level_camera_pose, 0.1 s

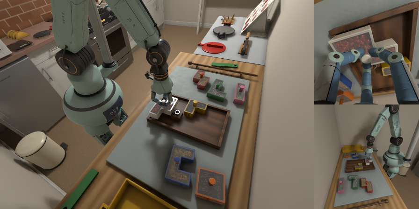R -17 507 476, 1 100 0, 97 -1 26, 11, tips 0 -14 146, 11 7 146, -12 7 146. Base. Camera 609, -7 74 67, 100 10 0
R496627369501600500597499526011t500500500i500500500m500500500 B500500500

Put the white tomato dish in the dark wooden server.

R496628369501600500597499526000t500518490i475487483m524487483
